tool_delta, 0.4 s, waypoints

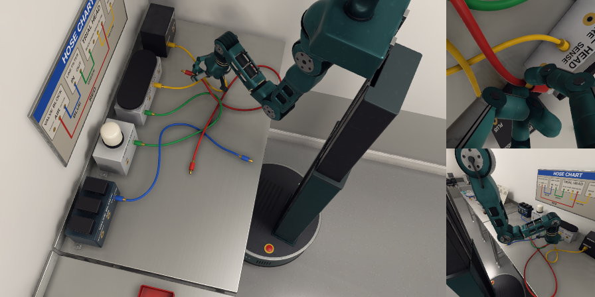R -30 1342 947, -67 73 12, -73 -68 4, 20, tips 0 29 104, 12 7 149, -10 6 148. Base. Camera 1440, 5 90 43, 100 -5 0

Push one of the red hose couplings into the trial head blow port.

R471508542507496512485t500500501i489494493m516491489 B500500500
